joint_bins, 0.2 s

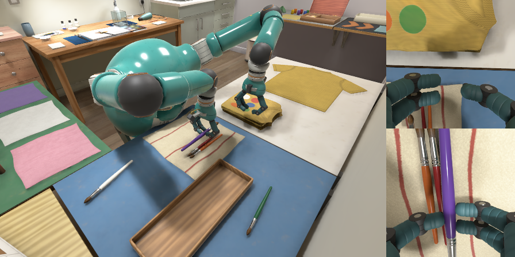R joints 140 46 -91 127 -76 72 108, 340 -4 35, 0 1 -100, -100 1 0, 11, tips 0 -15 129, 12 13 131, -12 13 130. L joints 151 78 -105 125 -67 77 70, 419 174 92, -1 0 -100, 100 -1 -1, 23, tips 0 21 130, 12 -19 131, -12 -19 131. Torso joints 310. Base. Camera 751 -491 576, -54 56 -63, 72 69 -1

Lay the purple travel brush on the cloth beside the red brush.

128 127 128 128 127 128 129 0 128 128 128 128 128 128 128 128 128 128 128 128 128 128 128 128 46 128 128 128 128 128 128 128 128 128 128 128 128 128
